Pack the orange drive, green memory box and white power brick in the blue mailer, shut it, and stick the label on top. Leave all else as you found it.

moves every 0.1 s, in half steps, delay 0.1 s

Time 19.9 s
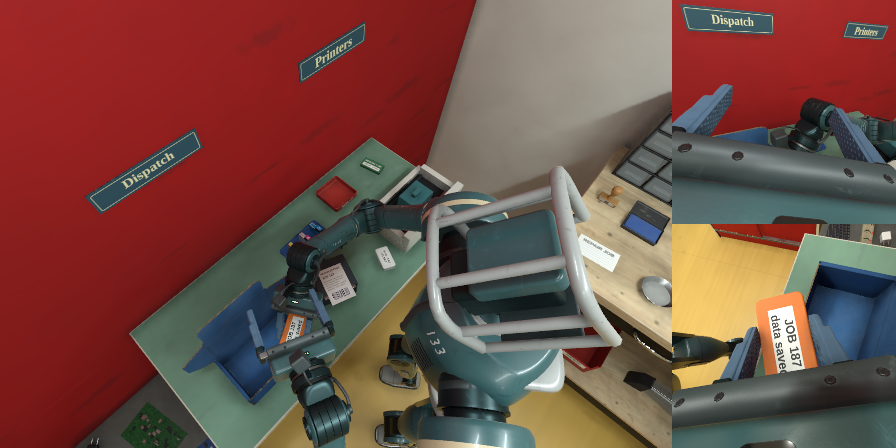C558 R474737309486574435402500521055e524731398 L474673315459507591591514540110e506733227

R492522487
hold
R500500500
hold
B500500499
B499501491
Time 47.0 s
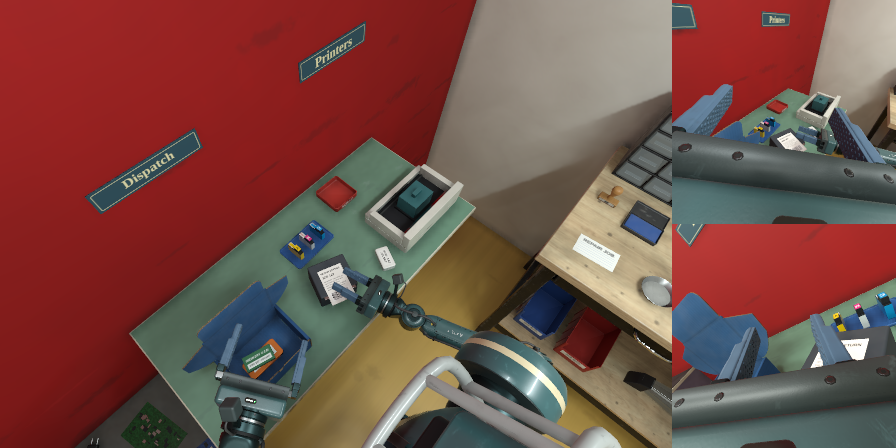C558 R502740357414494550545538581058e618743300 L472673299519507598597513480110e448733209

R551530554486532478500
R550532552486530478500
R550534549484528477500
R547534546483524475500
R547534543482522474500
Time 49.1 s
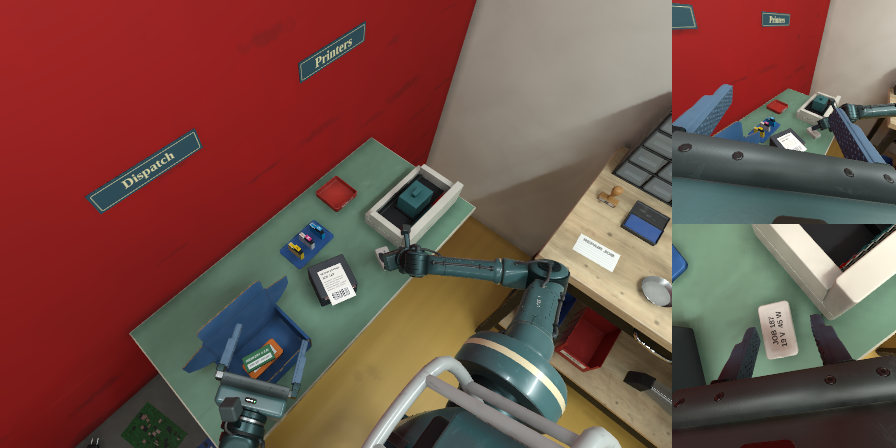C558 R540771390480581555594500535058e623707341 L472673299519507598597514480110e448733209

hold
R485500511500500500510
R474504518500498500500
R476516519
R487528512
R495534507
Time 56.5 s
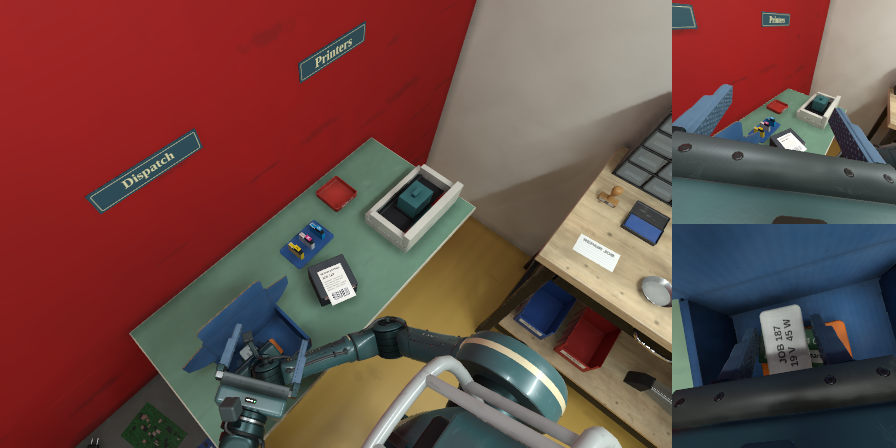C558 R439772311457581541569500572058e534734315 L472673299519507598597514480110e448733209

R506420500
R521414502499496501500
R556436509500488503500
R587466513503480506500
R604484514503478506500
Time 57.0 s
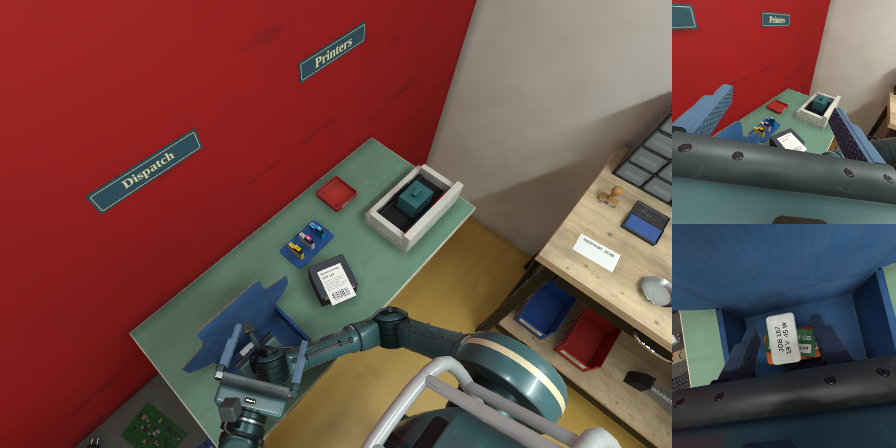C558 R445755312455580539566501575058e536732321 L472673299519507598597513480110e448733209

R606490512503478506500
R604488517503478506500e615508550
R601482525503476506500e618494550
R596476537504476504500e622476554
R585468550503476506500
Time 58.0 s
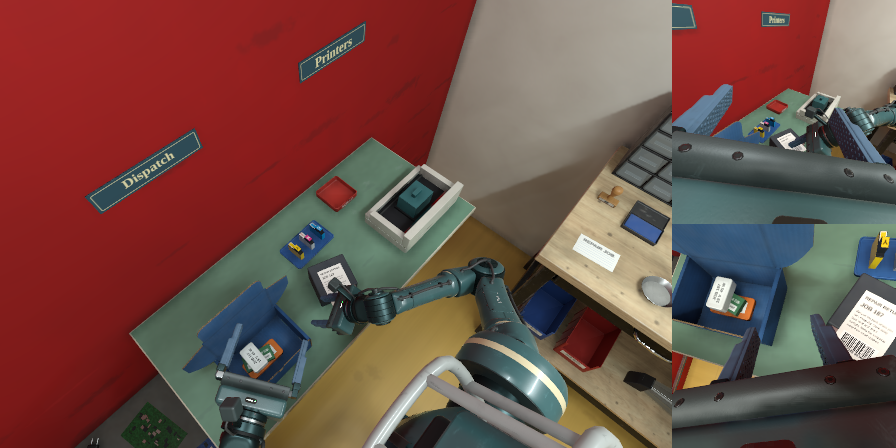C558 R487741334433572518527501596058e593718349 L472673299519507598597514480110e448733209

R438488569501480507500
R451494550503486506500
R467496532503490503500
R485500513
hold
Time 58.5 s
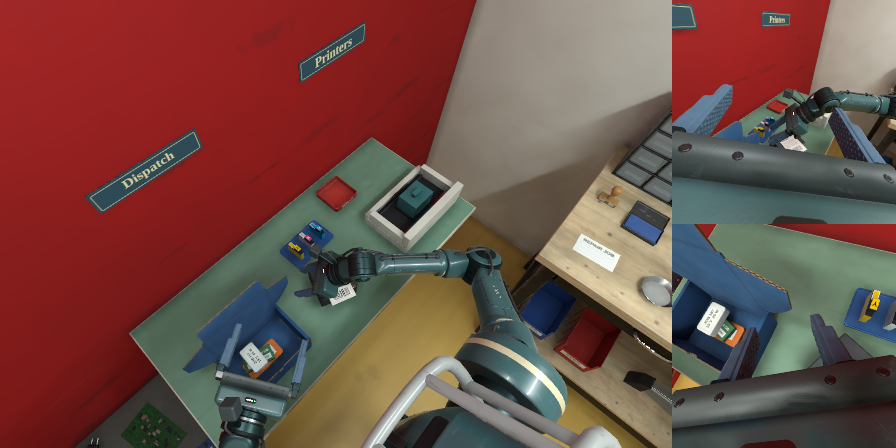C558 R473738350427568508511500599058e588714353 L472673299519507598597513480110e448733209

hold
R500500500
hold
L503500500500502500500
L510498499503506503500
L517494498506510503500
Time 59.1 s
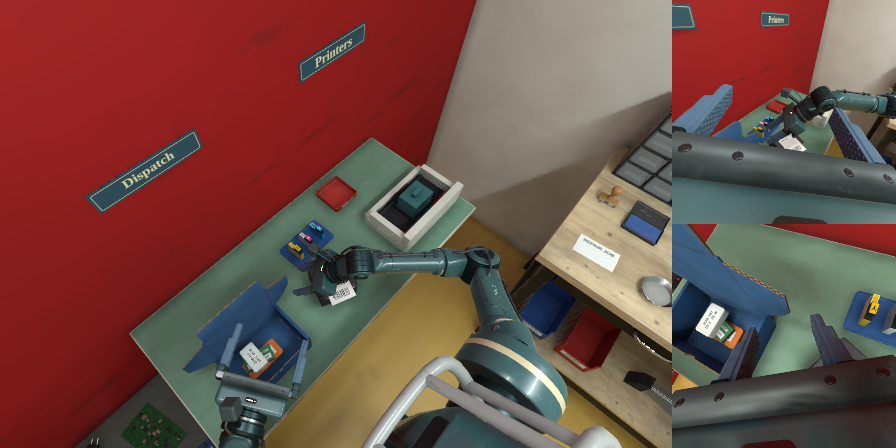C558 R473739351427568507510500599058e587714353 L472673299520507598597514479110e448733209

L524490497508514503500e496498493
L531486496511520506500e493494490
L537482491514524506500e494494487
L540478488518526505500e495496486
L542474484521526502500e494496484
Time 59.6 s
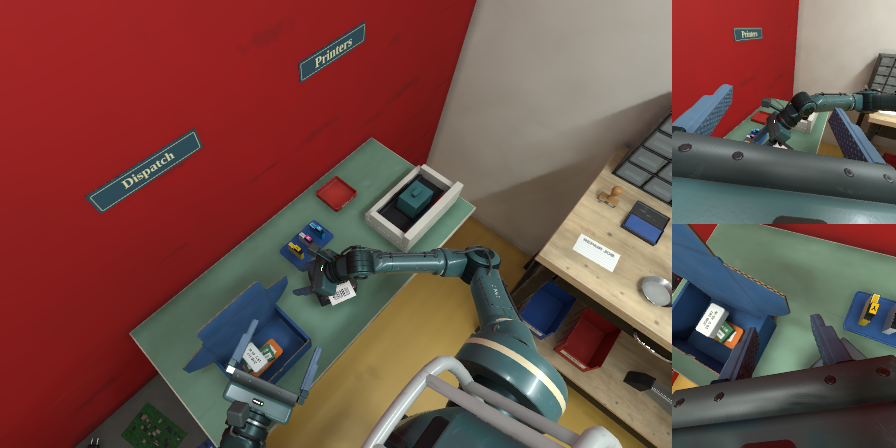C558 R473738351427568508510500599058e587714353 L480669298536499593591521465110e447732207

L539466481524526500500e492496483
Re500506497 L534460475529526496500e491494481
L524454473533522492500e493494480
L511450474533518486500e491494478
L497446476533512483500e493492477
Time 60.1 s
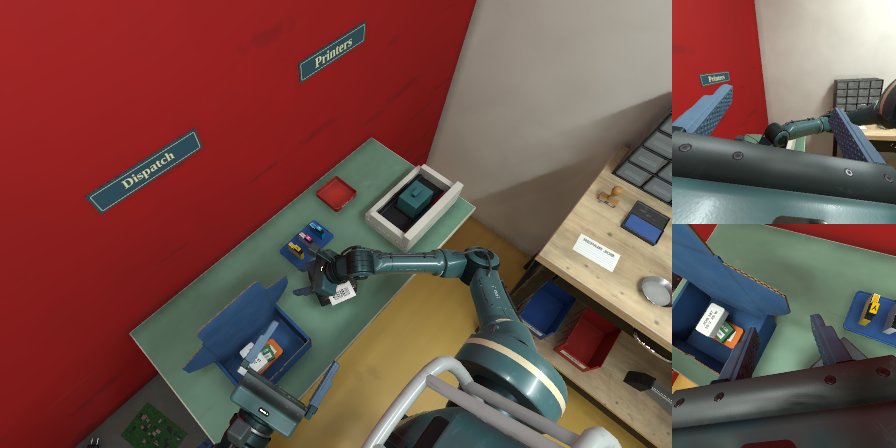C558 R473739351427568507510500599058e587714353 L489659292555475580583529452110e445731202

L480446478531506478500e493490477
L461448484528498472500e494492476
L441456494524488467500e493490477
L423466505519480464500e491490475
L407482514510472464500e493490474
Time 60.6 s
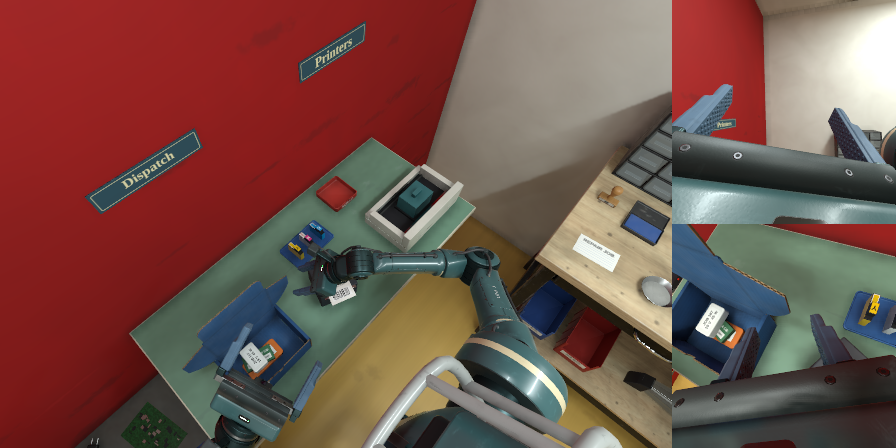C558 R473739351427568507510500599058e587714353 L479646288543443570590519461110e442728196

L394500523499464463500e494488476
L387524530489460464500e494488476
L385548534479458468500e493486474
L386570535468456470500e493486474
L392590533457458474500e494484476
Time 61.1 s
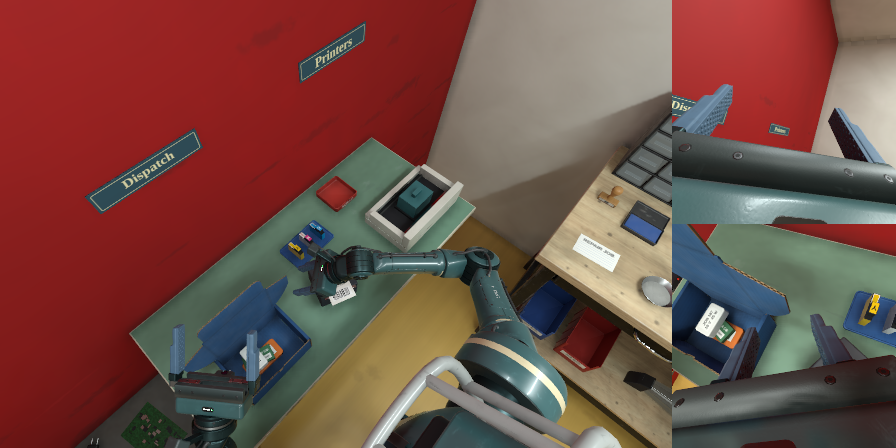C558 R473739351427568507510500599058e587714353 L450652295497443582599488495110e440725189

L404610528450462478500e494484476
L417624518444468480500e496484477
L433632509440474484500e496486477
L449636497437480487500e495486480
L464634487437486490500e495486480
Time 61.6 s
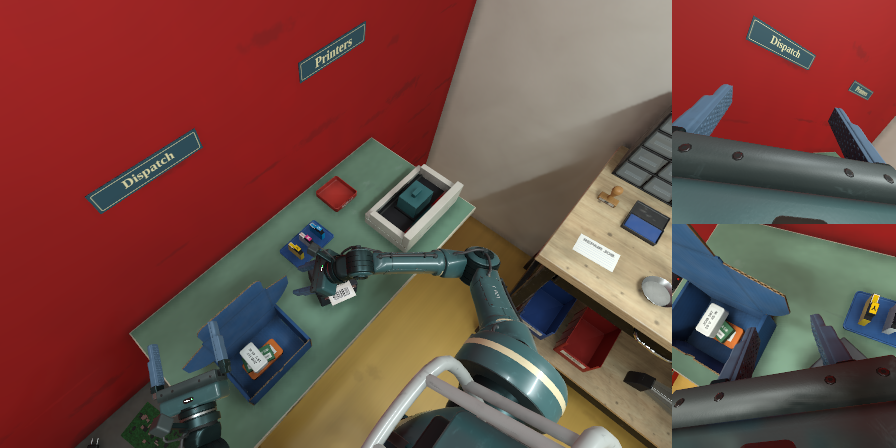C558 R473739351427568508510500599058e587714353 L427684300463491593592479534110e439721183

L477626480438492491500e495486483
L489616473444498491500e497486484
L497602467449502492500e498488486
L503590468452504492500e498490489
L507574469459506494500e498490491
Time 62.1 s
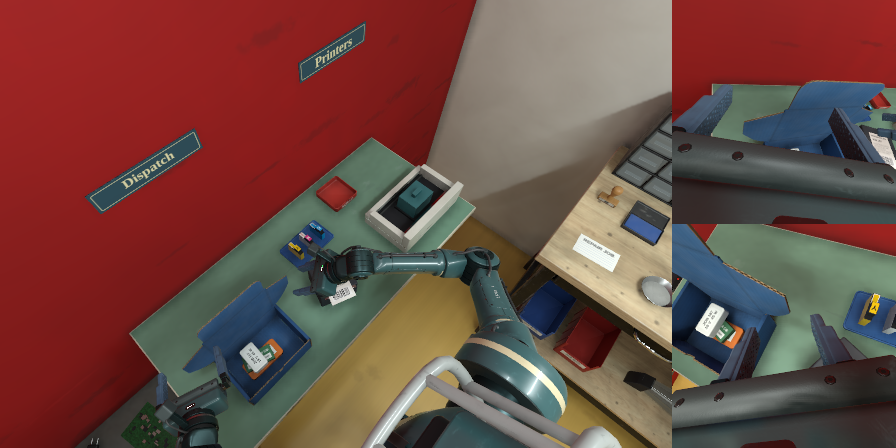C558 R473739351427568508510500599058e587714353 L423715293461541582589494545110e439718178

L509560471468506494500e498492491
L508546474475506496500e499496493
L507532481480506496500e499496499
L505518490489504497500
L502508496
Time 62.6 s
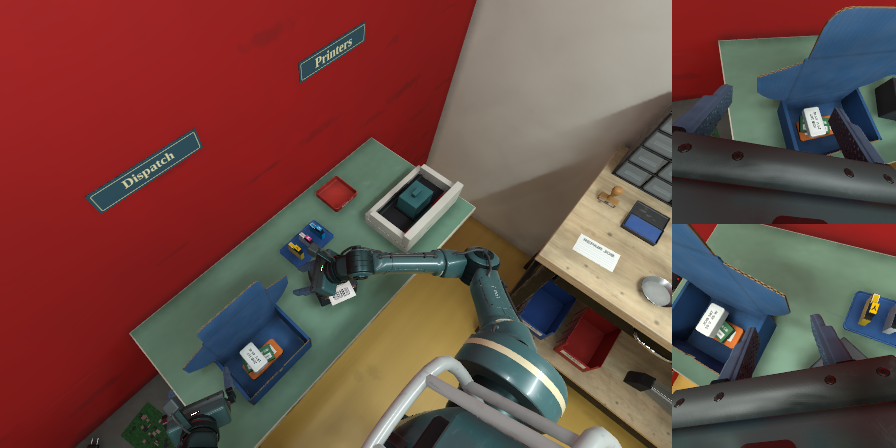C558 R473739351427568508510500599058e587714353 L425728287468562571591501541110e438716176

hold
hold
L498522515497508500460
L491544529494520500460
L466548520492528497460
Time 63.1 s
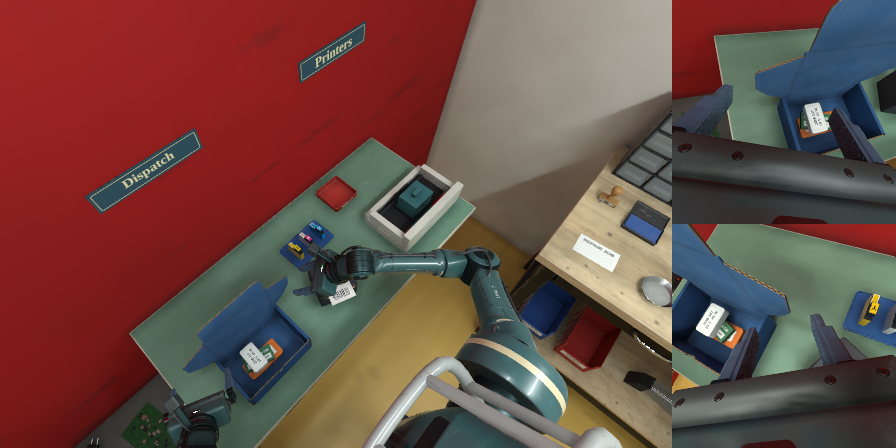C558 R473738351427568508510500599058e587714353 L425732288471564571593501536105e438716176

L443536500493530495460
L455516495496524498460e481454488
L476504497499514501464e476442489
L486500496500506500500e476436489
L494502500499506499500e475428496
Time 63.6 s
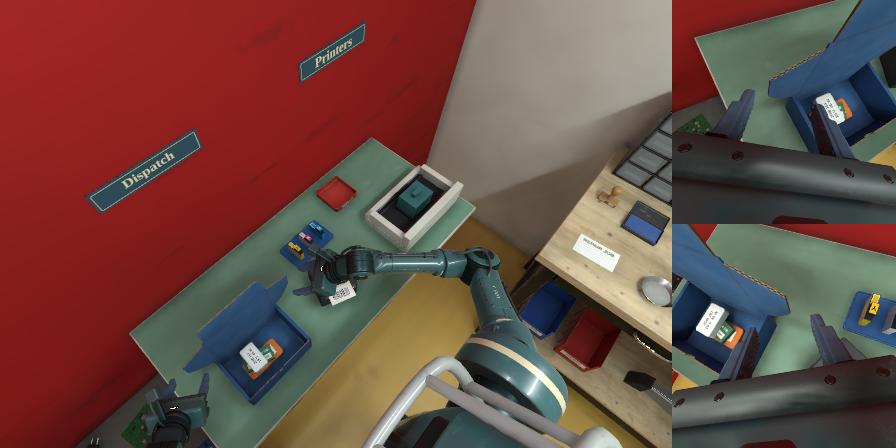C558 R473739351427568508510500599058e587714353 L416738289487568573599501517060e434708175

L497500503499508499500e473416503
L488500495e477408504
L479502486497500500500e487428498
Le496468498
L496502496
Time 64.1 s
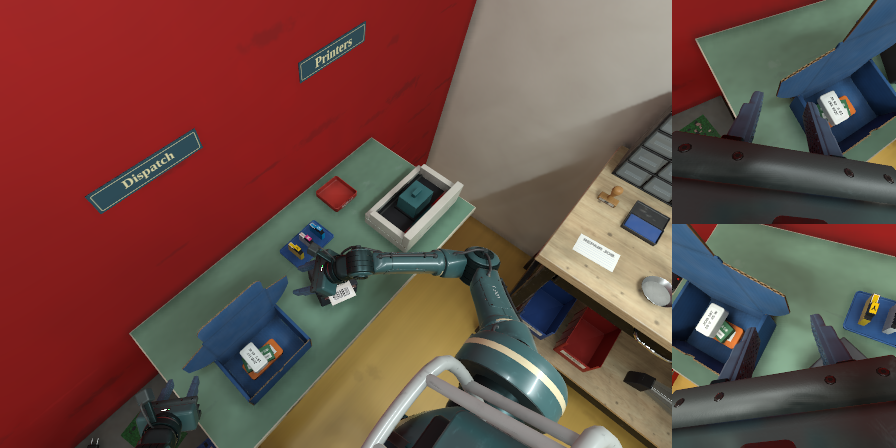C558 R473739351427568508510500599058e587714353 L412738288489568572599500514046e429687175

L501502499500500500500
hold
hold
R480514502500500500488 L498518518
R462528505 L494538535500498500500
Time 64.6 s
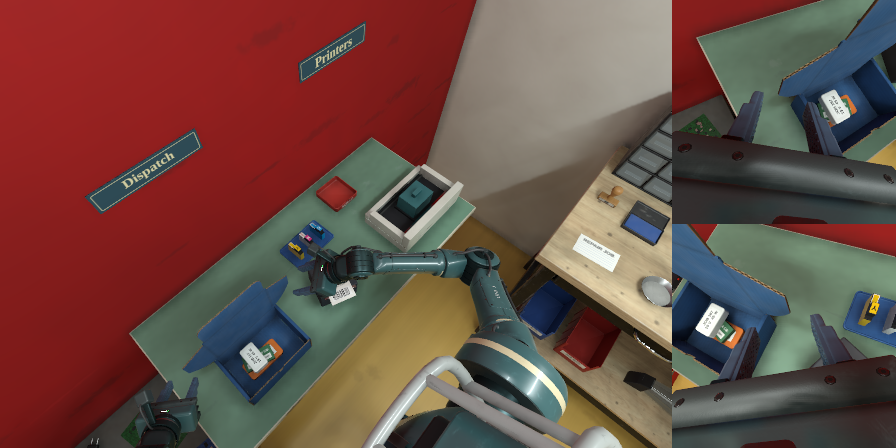C558 R472739351427568508510500599058e587714353 L412738288489568572599500514046e429687175

R449538506 L493552546
R453536502500498500500 L496550544
R475522485 L514534525
R500508470 L530516503
R512502462 L539504492
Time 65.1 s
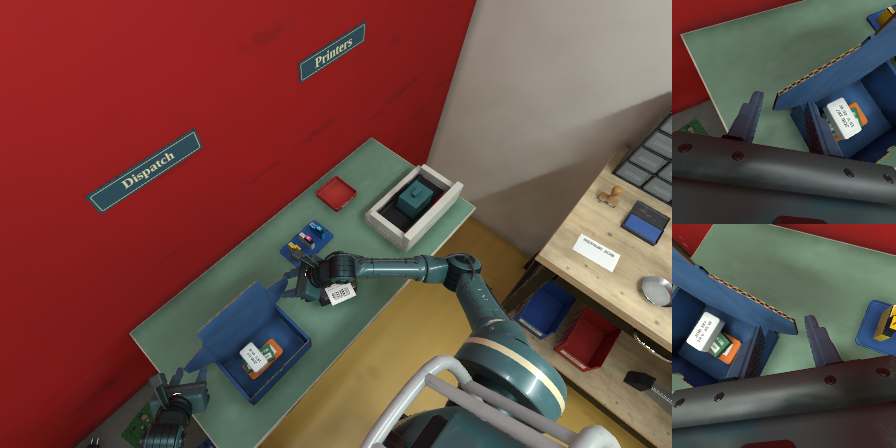C558 R463746349427569507509500600046e578719351 L413750297489568572599500515046e427692185

R515500463 L537500488
R512500462 L540500491
R508498464 L537500493
R504498475 L526500498
L511498501
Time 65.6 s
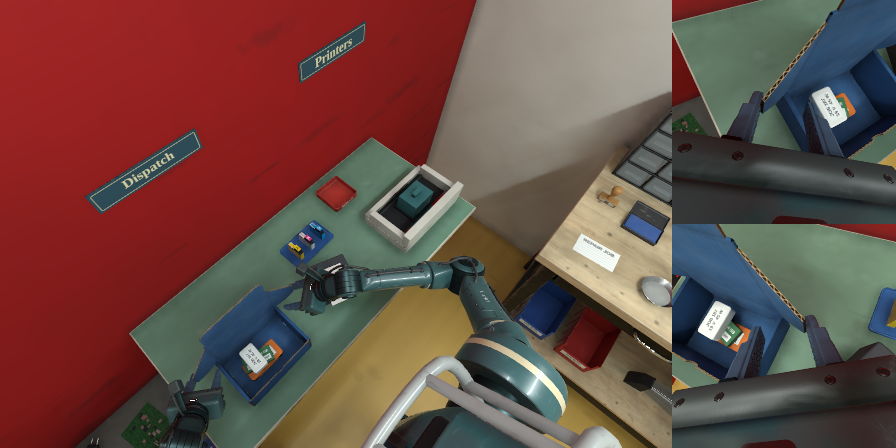C558 R466746341428569508510499599047e580720350 L422750294488569572599501516047e428694182

hold
hold
R499500493503498506460 L506502497504500502460
R500502492505498509460 L509504495508498506460
R501504489508496509460 L509506492508498509460
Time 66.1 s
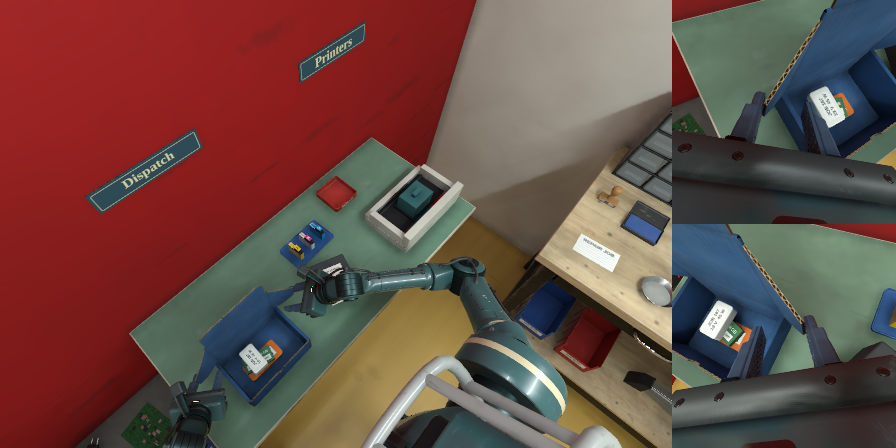C558 R467747340426567508509498600040e581721349 L423750293487567573599502516038e428694181

R501504489508496509465 L507504493508500509467
R500504492505498506500 L504504496
hold
hold
L496500498500498500500
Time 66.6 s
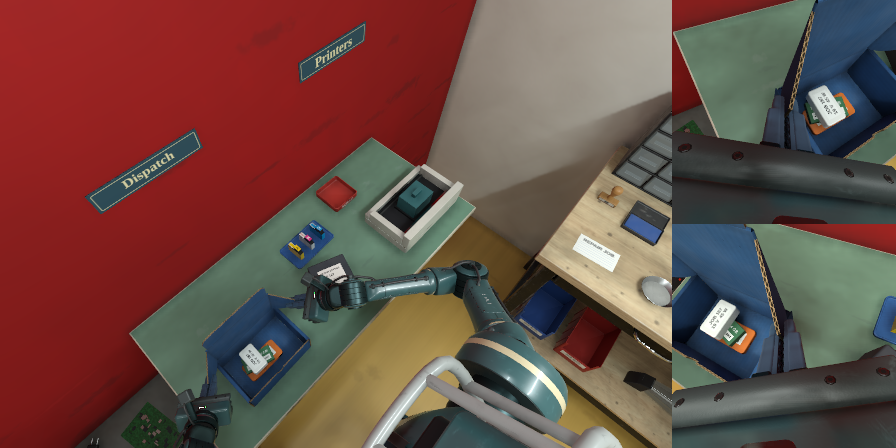C558 R467747338423563510508494600003e583723348 L425751292484563576599506516002e430697178

R501500504
hold
R500500503500504500506 L499500499500496500506
R500502494499516501500 L506502500501482499500
R497504484499530501500e480544466 L515502502503468497500
R495506480498540504500 L520502504503460497500
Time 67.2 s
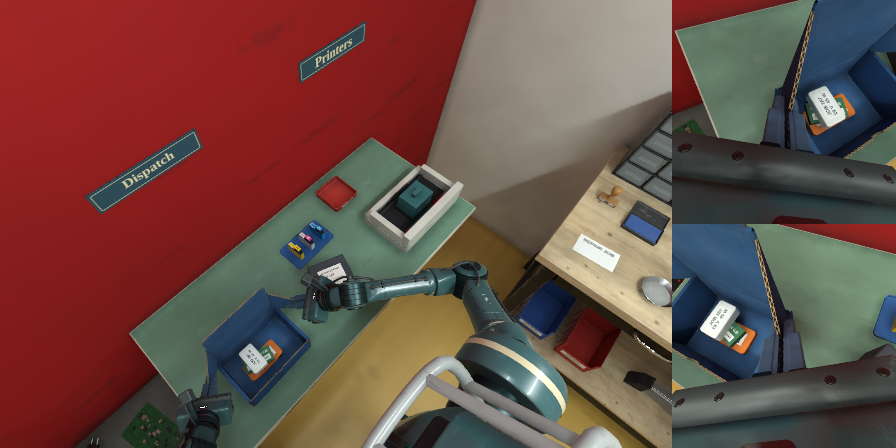C558 R467747338423562512511495599003e583724347 L425751292480563575598506521002e430699178

R494506478498544504500 L519502507504456496500
R493506477497546506500 L519504512507452496500
R491508478498548507500 L519504512507450496500
R488508478500548508500 L521506514510450496500e518554567
R488510478501546510500 L518506514511452498500
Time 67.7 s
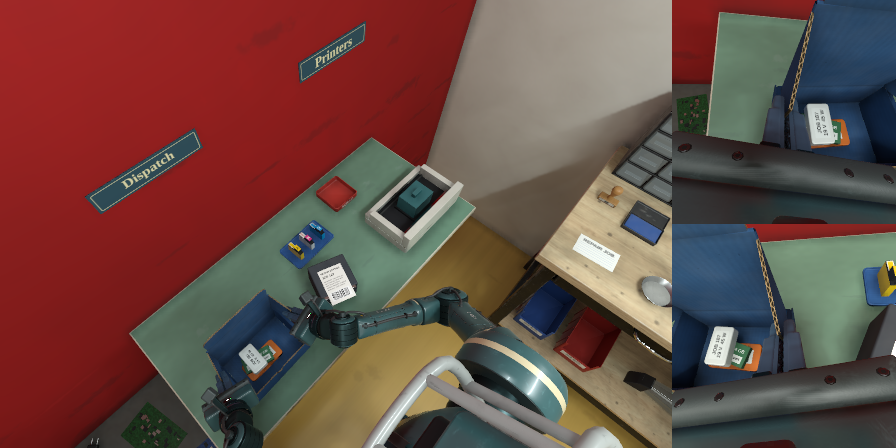C558 R465747332431559542551498586003e572738333 L430751294451559564580502560003e434714188

R494512481504538513500 L515508511513462502500
R498516483506526516500 L512512505517474507500
R502518487510514518500 L513514499519484512500
R506522489516508521500 L512518495520490517500
R509524492522502521500 L510522493522498521500
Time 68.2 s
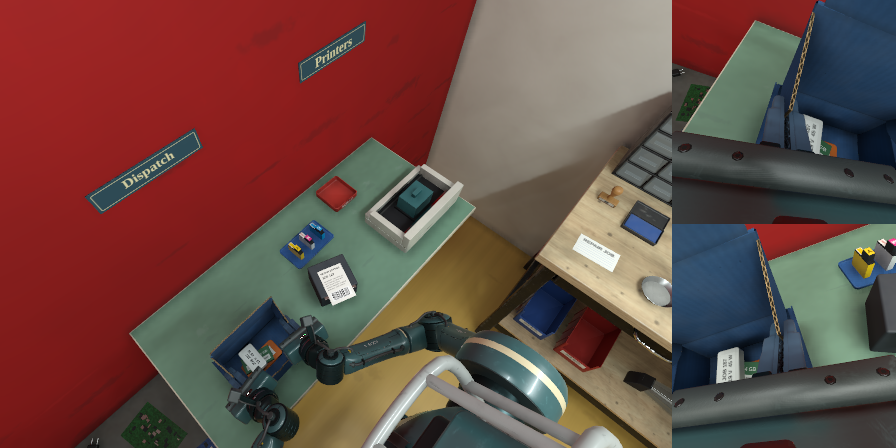C558 R464750328439546564574505567002e565745321 L434754296429547553558496581003e440725200

R510526493524498521500 L509522489521502524500
R507524496522494518500 L508522490519504524500
R507522499522494515500 L505520490514506522500
R508518500518492511500 L503516492510510518500
R507514502517492507500 L502514493506510516500
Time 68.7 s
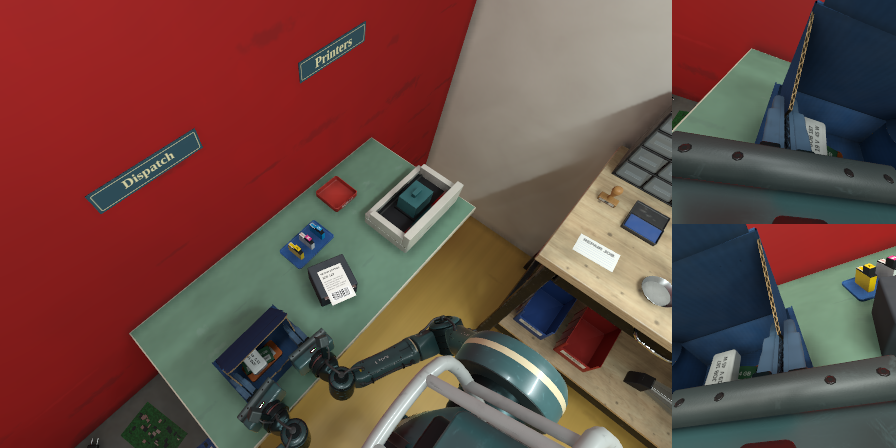C558 R466755326430520569571506570002e573747320 L436759294423520560561494579002e445731196

R504510502510496502500 L502508496502506509500
R501504501503500500500 L501504499501502501500
hold
hold
L503502500500502497540
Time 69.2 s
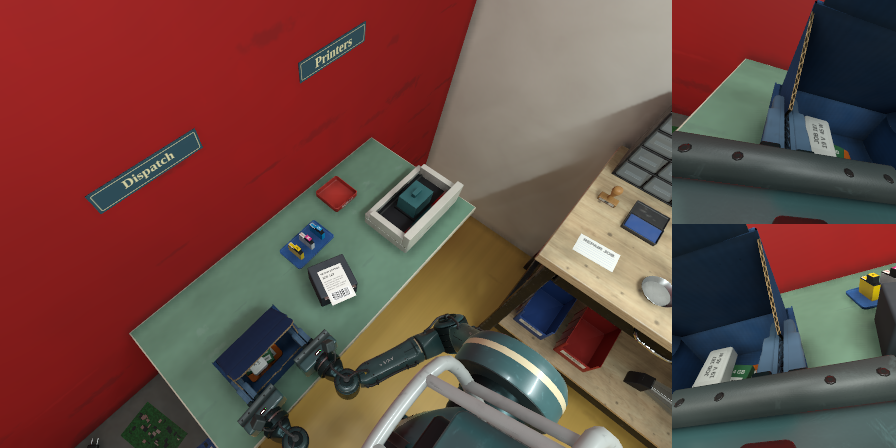C558 R467757326427511567568504573002e576746321 L436761293424512564564497576002e446731194

L503502500500502497540
L501502499499500499540
L500500500500500500540
R500502500 L499498501500500500532
hold
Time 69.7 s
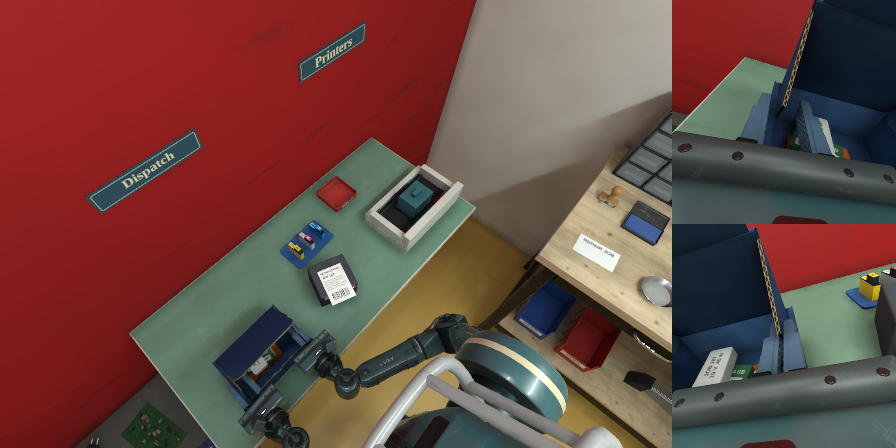C558 R467757326427511567568504573002e576746321 L437761293425512565565496576035e446731194

hold
L500500500
L503500497
L519496483
L539492465501500499500
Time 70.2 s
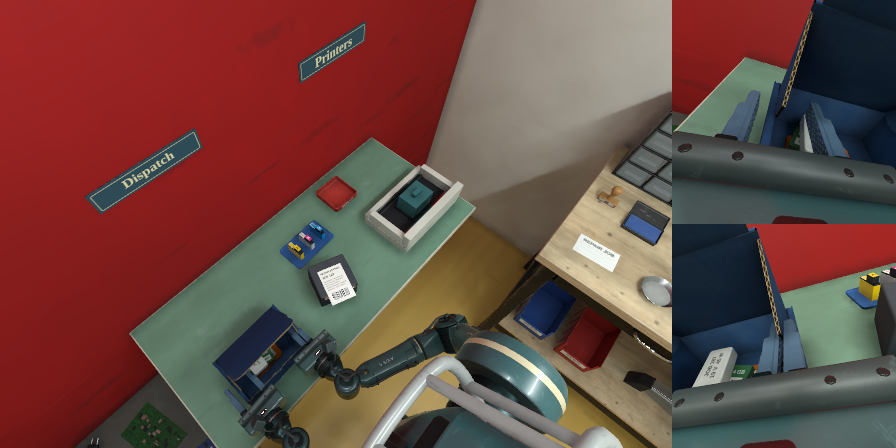C558 R467757326427511567568504573002e576746321 L437760292425512565565496576053e446731194

L552482456506498492500e507504475
L555472459509496483500e507504478
L541464477513494475500e505504488
L523462493516494467500
L514460504519494464500
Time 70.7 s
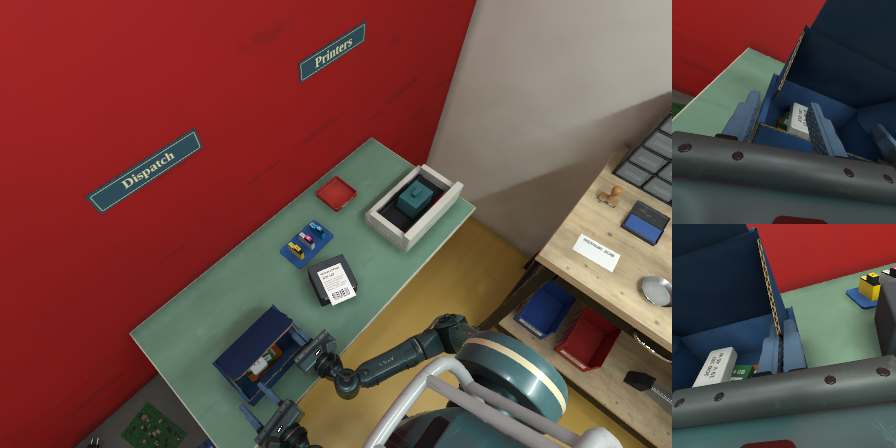C558 R467757326427511567568504573002e576747321 L449754284425519564561481577053e447732188

L514460504519494464500
L515460505519492464500
L515460505517492465500
L515458505517494465500
L515458505519494464500
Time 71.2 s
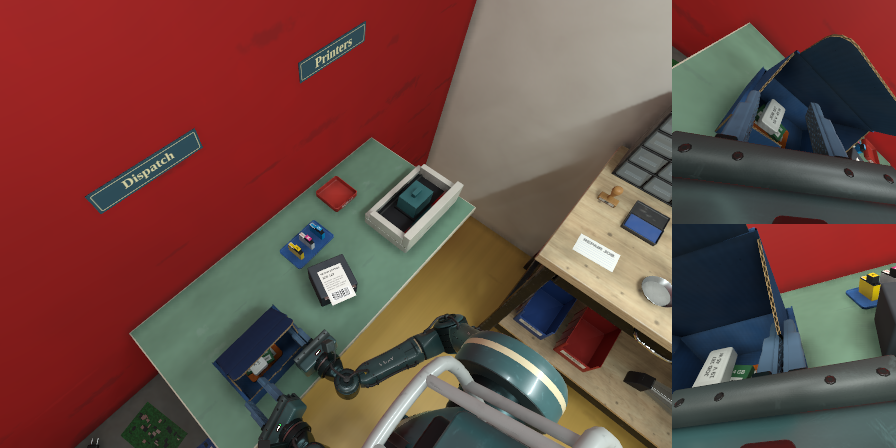C558 R467757326427511568568504573002e576747321 L453743285430533563544451575053e448733189

L514460506519492464500
L514460509517490463500
L512458513516488464500
L509458516515486465500
L507458520513484467500
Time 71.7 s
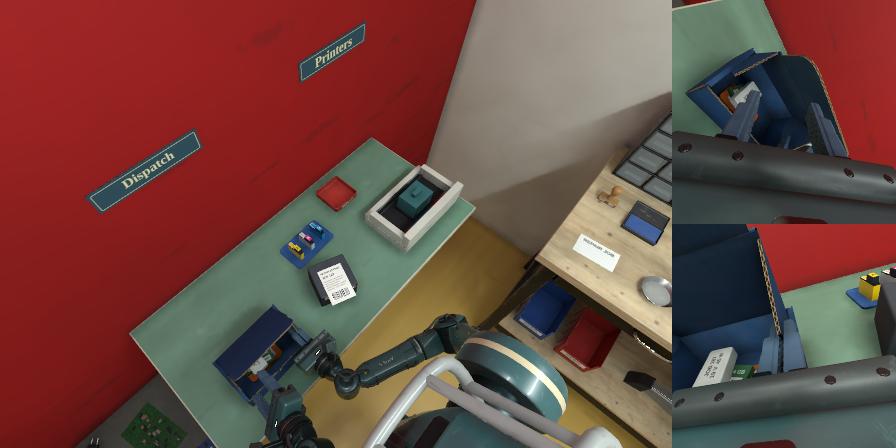C558 R467757326427511568568504573002e576747321 L457732287437545563517428568053e450736195

L507456526513484467500
L506456527513484467500
L504458526512482465500
L504458526512482465500
L504458529513482467500
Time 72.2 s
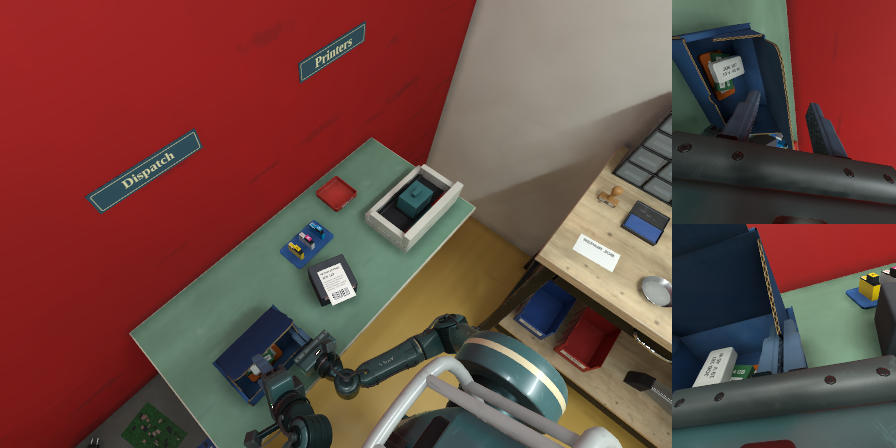C558 R467757326427511568568504573002e576747321 L459720294444558559482421559053e456739214

L491468541513484470500
L477484553508486474500
L461504562505492485500
L457522557
L483540523497500497500
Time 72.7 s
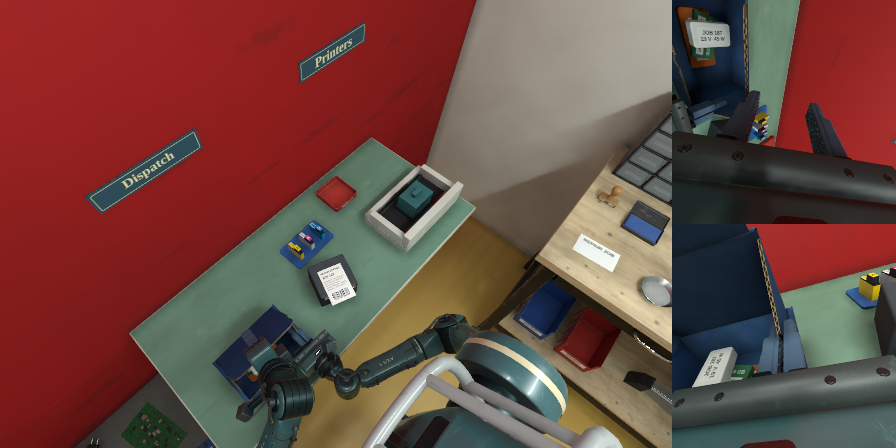C558 R467757326427511567568504573002e576747321 L453716307451565558458424550053e461737230

L515554489492500494500
L524566481488500489500
L515574489484500485500
L501578499480500483500
L493570507478500482500
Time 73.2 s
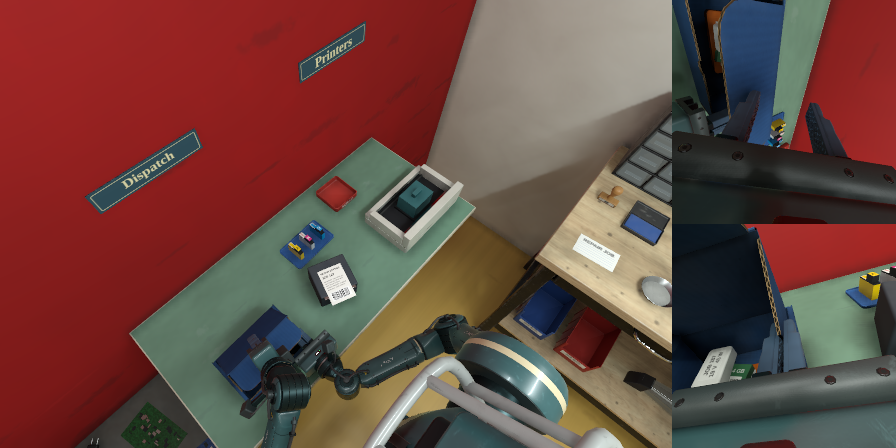C558 R467757326427512568568504573003e576747321 L456731306457575551451433557053e464741225

L488558508478500482500
L490548507477502483500
L491542505478502485500
L491536508481500485500
L493528507485500486500
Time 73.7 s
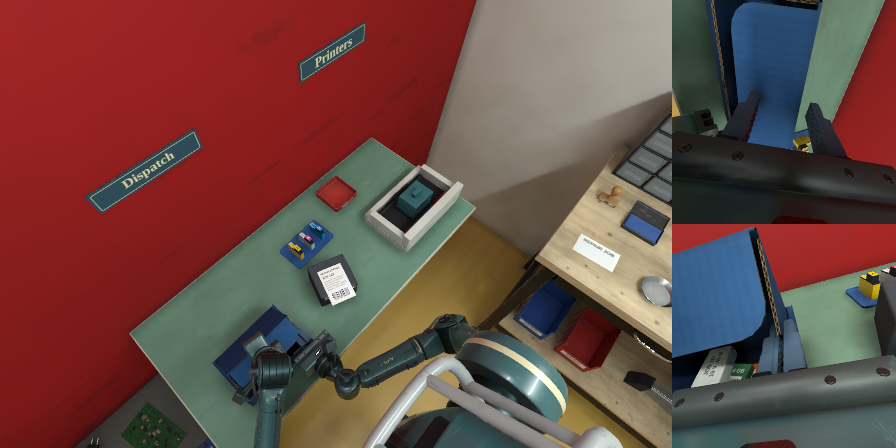C558 R467757326427512568568504573002e576747321 L453743308470589535443454568053e465740228

L494522505488500489500
L494516503
L496508501499500499500
hold
hold
